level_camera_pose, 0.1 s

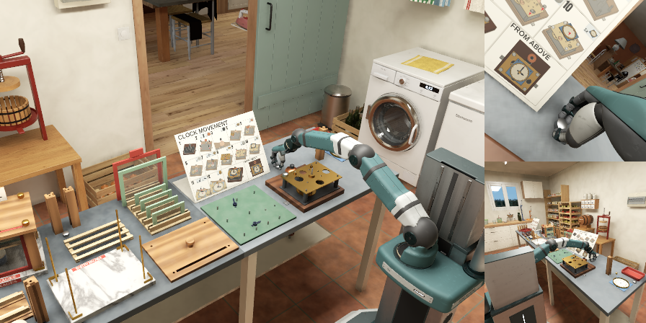R 209 1167 1843, 0 100 0, -57 0 82, 19, tips 15 29 124, 22 64 125, 4 64 125. Base. Camera 1186, 2 53 85, 100 -3 0
R552792711500600500443500582019t500500500i500500500m500500500 B500500500

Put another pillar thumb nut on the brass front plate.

R554784710500600500443500582004t501505499i500497499m500499499
